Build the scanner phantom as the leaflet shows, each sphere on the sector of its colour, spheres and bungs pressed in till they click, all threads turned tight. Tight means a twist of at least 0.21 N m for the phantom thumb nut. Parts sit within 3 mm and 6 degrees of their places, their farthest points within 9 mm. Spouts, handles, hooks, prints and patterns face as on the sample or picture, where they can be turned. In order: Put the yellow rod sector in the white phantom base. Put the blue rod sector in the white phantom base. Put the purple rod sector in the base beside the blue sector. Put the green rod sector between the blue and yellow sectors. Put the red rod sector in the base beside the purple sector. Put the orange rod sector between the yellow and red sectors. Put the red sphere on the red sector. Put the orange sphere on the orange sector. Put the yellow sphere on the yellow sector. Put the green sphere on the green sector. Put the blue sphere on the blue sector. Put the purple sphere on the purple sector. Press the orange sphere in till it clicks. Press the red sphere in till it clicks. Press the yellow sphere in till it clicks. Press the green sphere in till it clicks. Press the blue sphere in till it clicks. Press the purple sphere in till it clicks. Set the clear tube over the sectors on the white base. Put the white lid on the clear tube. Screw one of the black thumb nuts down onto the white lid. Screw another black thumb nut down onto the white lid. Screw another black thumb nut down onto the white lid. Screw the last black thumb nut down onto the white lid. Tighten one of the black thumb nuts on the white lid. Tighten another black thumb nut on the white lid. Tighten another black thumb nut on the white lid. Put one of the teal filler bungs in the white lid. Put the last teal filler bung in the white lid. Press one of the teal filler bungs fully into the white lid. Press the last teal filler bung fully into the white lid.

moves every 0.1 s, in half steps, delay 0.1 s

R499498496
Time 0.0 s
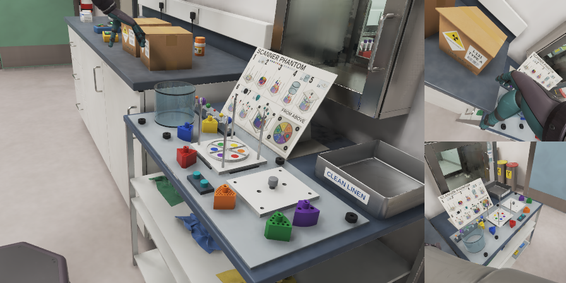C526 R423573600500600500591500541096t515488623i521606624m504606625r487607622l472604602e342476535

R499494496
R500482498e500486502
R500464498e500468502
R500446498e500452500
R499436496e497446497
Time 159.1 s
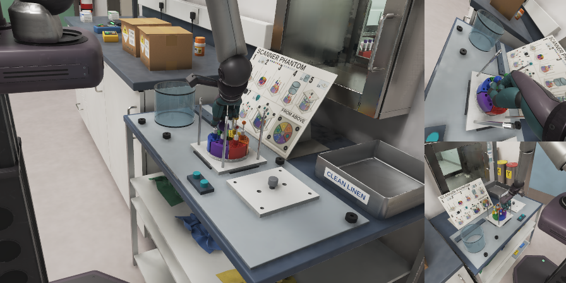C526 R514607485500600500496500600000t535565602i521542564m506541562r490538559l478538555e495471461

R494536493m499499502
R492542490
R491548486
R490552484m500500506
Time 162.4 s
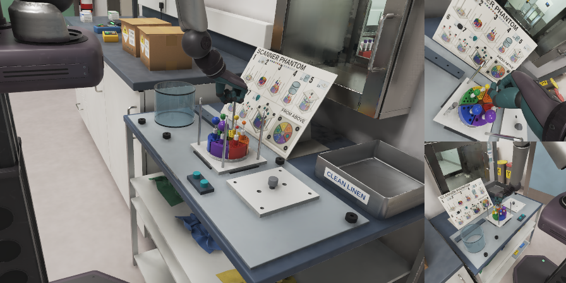C526 R520595497504600503587495549000t535565602i521542564m505540564r490538559l478538555e476459480

Rt498474519i500500540m500499522r500500501
Rt490448523i503530558m500526552r500501503l500500501
Rt488439514i504562547m501559553r500502506l501501503
Rt483450502i503559519m501558533
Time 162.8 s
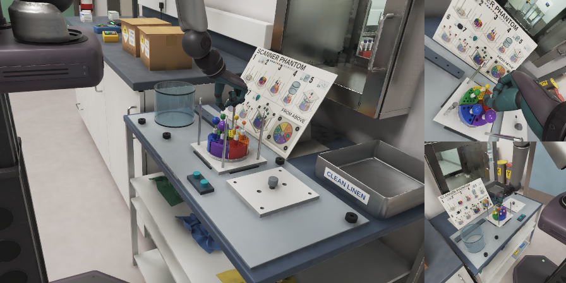C526 R520595497504600503587495549036t527516627i522570625m505564618r490539562l478538556e476459480

Ri501533500m501541508l501500502
Rt493488497i500513497m500518500l500500501
Rm500508499r500501501l500500501
Ri500503499l500501501
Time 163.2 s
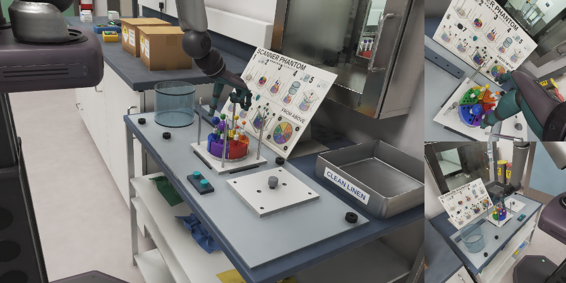C526 R520595497504600503587495549096t515488623i524605625m506606626r490540565l479538558e476459480

R498496498
R499486496r500500501
R501472494
R500466492
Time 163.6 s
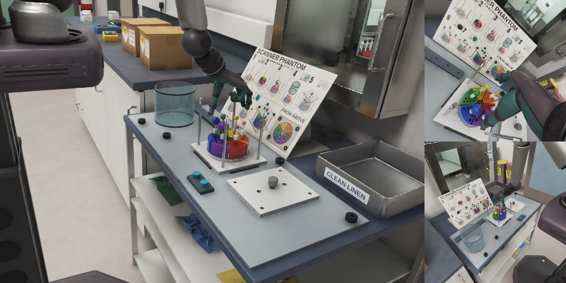C526 R520593496504600503587495549096t515487623i524606624m506607625r490540566l479539559e475457479

R500468492
R501480494
R499490496
R500496498
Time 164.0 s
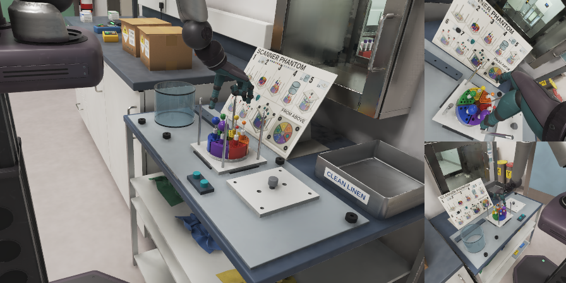C526 R520589496504600503587495549096t515487623i524606624m506607625r490540566l479539559e473454477

hold
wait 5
R500476498t500512501i500488501m500488500
R497456503498500502500
R485452532497500507500t500513501i500488500m500488500
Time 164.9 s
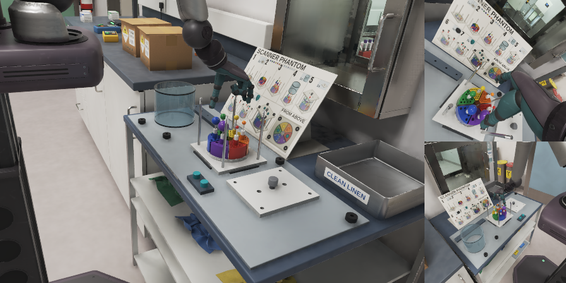C526 R520586496504600503587495549090t515493624i524598626m506599625r490540566l479539559e471451475

R472468568494500512500i500489500m500488500
R461490601493500514500i500488500m500488500
R457504618491500514500i500489500m500488500
R452512623491500514500t500504499i500489500m500488500
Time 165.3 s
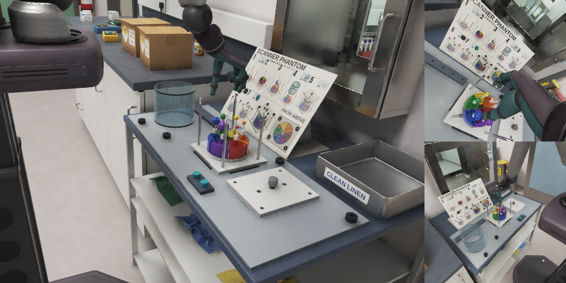C526 R515582508497600500587503549064t515504625i524583626m506584625r490540566l479539559e461448482

R450512626493500514500t500509499i500488500m500488500
R450512626493500514500t500510500i500488500m500488500
R452514623493500516500t500510500i500494500m500489500
R452514623493500516500t500511500i500494500m500495500
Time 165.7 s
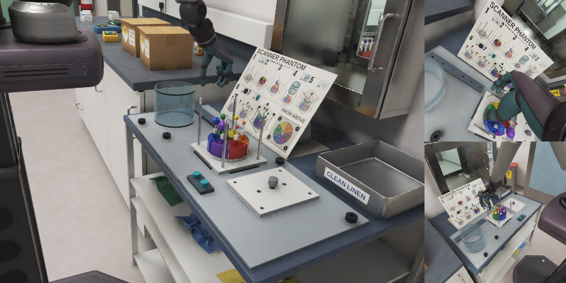C526 R506584531488599494587513548041t515513625i524568626m506569625r490540566l479539559e451454496

R452514623493500514500t500511500m500497500
R452512623493500514500t500512500
R452514623493500514500t500503499i500497499m500497499
R457522612493500514500t500507498i500495498m500495498r500500498l500500499
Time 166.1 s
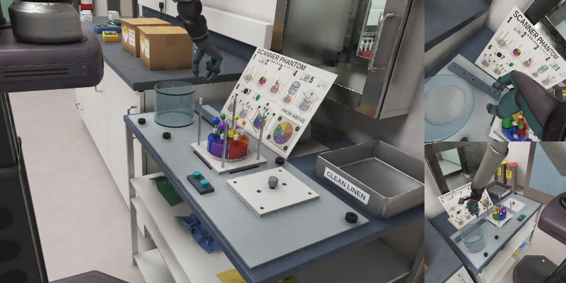C526 R497587554479597489585524547023t515526625i524564626m506564625r490540566l479539559e443463507

R464532594493500514500t500503500i500499500m500499500r499500500l500500501
R475540561494500512500t500509499i500498500m500498500r500500499l500500499
R488542529496500509500t501513497i499495499m500496499r500500497l501501497
R495530507t500499501i500502501m500502501r500500501l501500501
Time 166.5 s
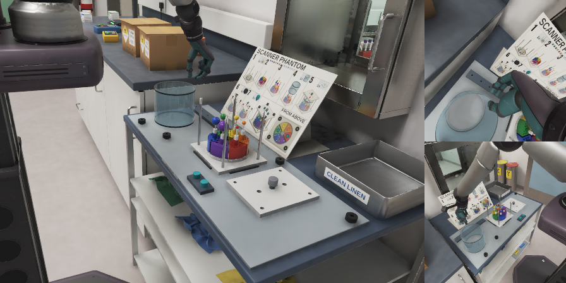C526 R491593569471594484583533546012t515533623i524560625m506561625r490540565l478539559e443474514

Ri500504501r500500502l500500502
Rt499493502r500500502l500500502
hold
hold
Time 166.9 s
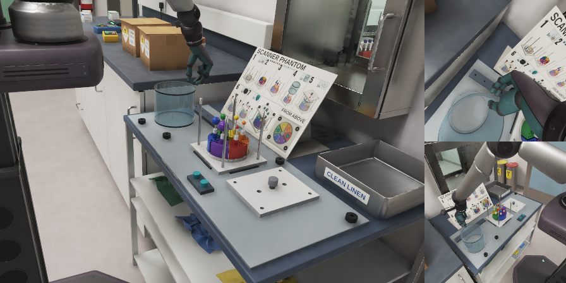C526 R490596570470594484582534546017t515531625i523563625m506563626r490540566l479539559e444475514

R500498498
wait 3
R499510494
R498524492
R498538492
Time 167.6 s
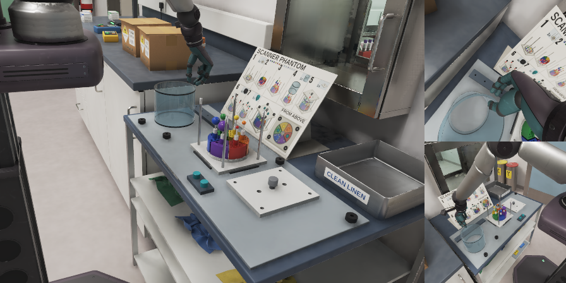C526 R490598569470594484582534546018t515531625i523563625m506563626r490540566l479539559e445476515

R499542494
R499540496
R499530496
R499518496
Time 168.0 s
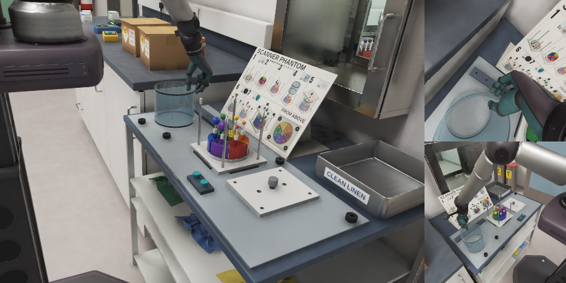C526 R490605569470594484582534546018t515531625i523563625m506563626r490540566l479539559e446481516

hold
hold
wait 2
Rt500506500i500495500m500494500
hold
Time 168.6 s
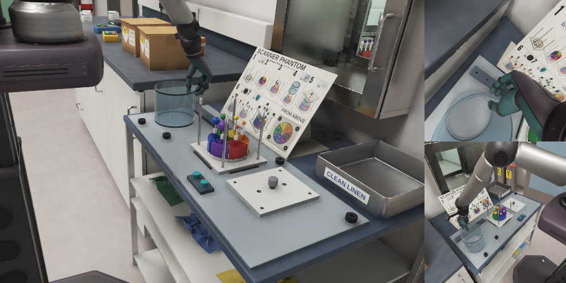C526 R490606569470594484582534546015t515532625i523562626m506562626r490540566l479539559e446482517

R500498498t500506500i500494500m500494500
Rt500505500i500494500m500494500
Rt500505500i500494500m500494500
Rt500504499i500498499m500497499
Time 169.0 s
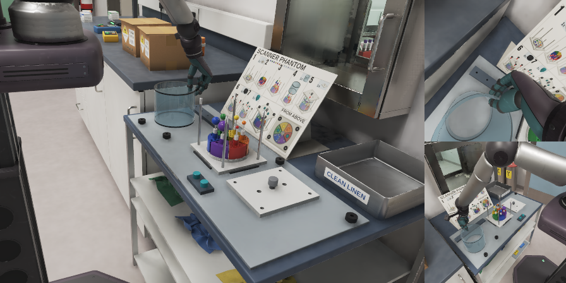C526 R490606569470594484582534546005t515536625i524556626m506556627r490540566l479539559e446482517

Rt501513495i499495497m500495496r500500498l500500498
Rt502521491i498491496m499491494r500500497
R500488498t503522491i498490496m499489494r500500497l501500497
R500466498t503520492r500500497
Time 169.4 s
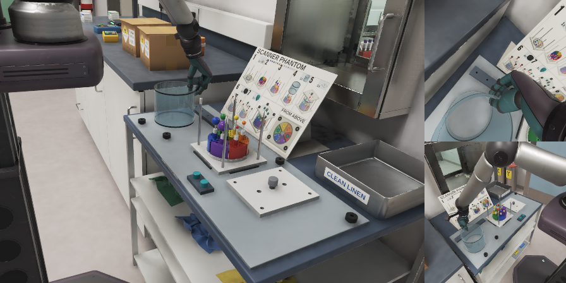C526 R490606569470594484582534546002t515539624i524555625m506556626r490540563l479539557e446482517

R500436498i497490496r500500497l501501498
R500406498t502520492r500500497l501501498
R501384496
R503374493r500500497l500500498
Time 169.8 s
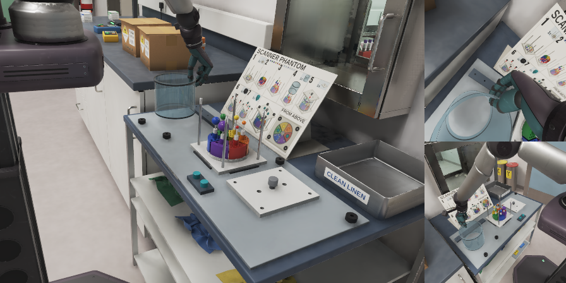C526 R490593569471594485583533546002t515539624i523556625m506556626r490540560l479540554e443472513

R509372484
R520378469r500501498l500500498
R536392449
R550410429
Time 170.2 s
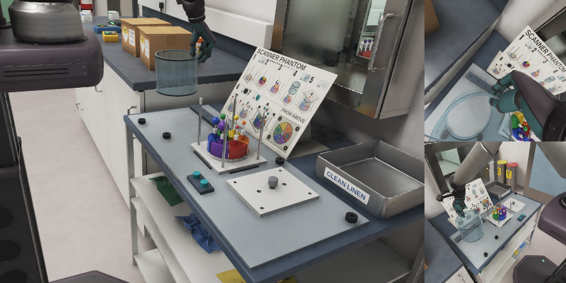C526 R494571564471594485583533546002t515539624i523556625m506556626r490541558l479540552e442458504

R559428415r499501499l500501499
R565444406
R568452401
R568456399r500501499l500501499
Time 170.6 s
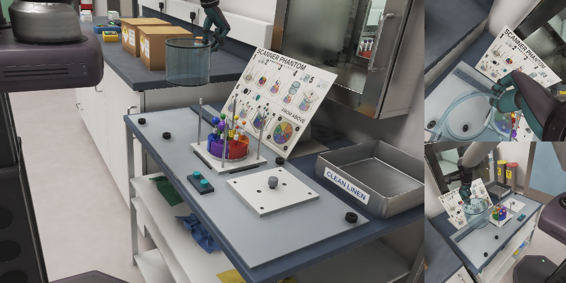C526 R505561549471594485582533546002t515539624i523556625m506556626r490541557l478541551e448449492

R570456398
R570456398
R570456400
R568456401499500504500
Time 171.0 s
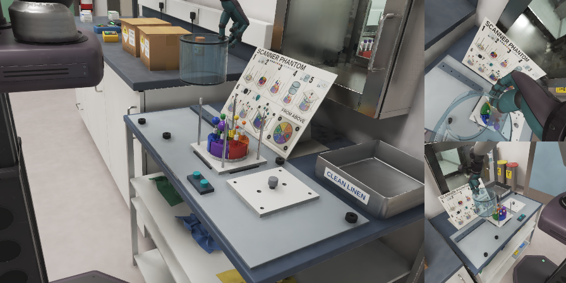C526 R518553531470594485582533546002t515539624i523556625m506556626r490542556l478542551e453444482

R570462400
R570470398
R568496403
R560532411
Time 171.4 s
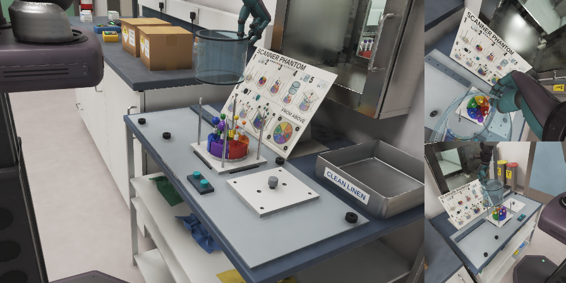C526 R531549514469594485582534546002t515539624i523556625m506556626r490542556l478542551e460442472

R546566430
R529588457
R513584477
R502568491
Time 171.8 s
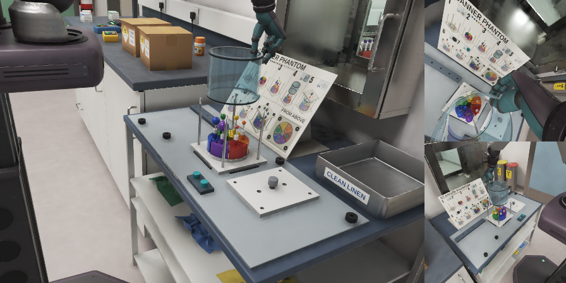C526 R538563505469594484582535546002t515539624i523556625m506556626r490542556l478542551e470448471

R499542494
R497520497
hold
hold
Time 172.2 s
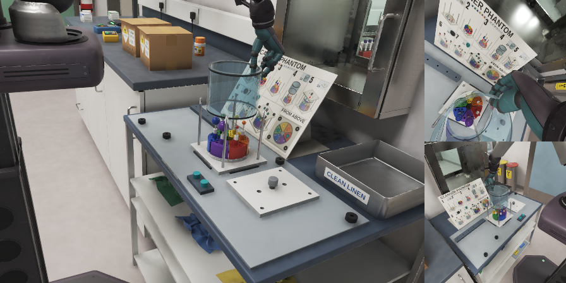C526 R538569504469594484582534546002t515539624i523556625m506556626r490542556l478542551e472450472

hold
Rt501519492r500501500
hold
hold
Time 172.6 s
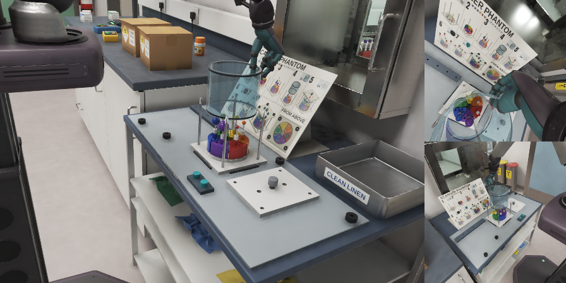C526 R538569505469594484582534546002t515539624i523556625m506556626r490543556l478542551e472450472

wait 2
R500512498499502504500
R502530498
R499554496
R499568496
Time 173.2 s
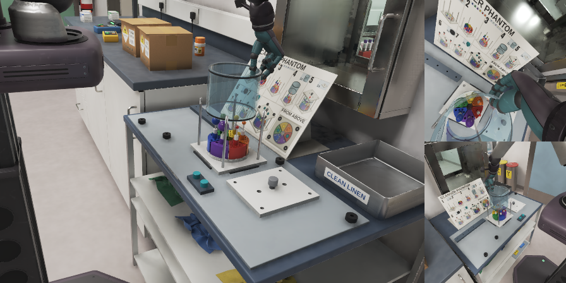C526 R538572505468594484582535545002t515539624i523556625m506556626r490543556l478542551e475453473

R497576497
R499574496
R500560498
R500542498
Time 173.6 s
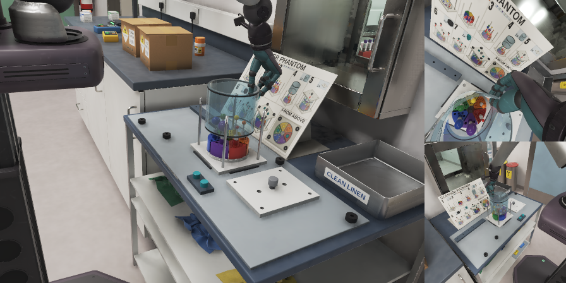C526 R538586504468593484582536545002t515539624i523556625m506556626r490543556l478542551e481461475

R500522498
hold
hold
hold
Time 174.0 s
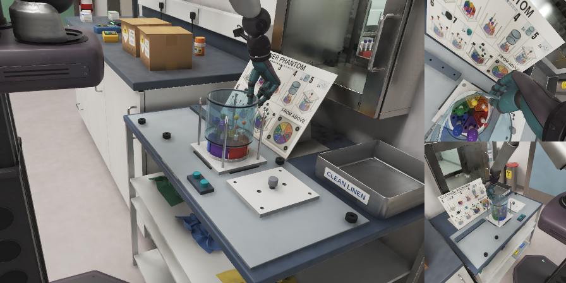C526 R538591504468594485582535545002t515539624i523556625m506556626r490543556l478542551e483463476

hold
hold
hold
hold
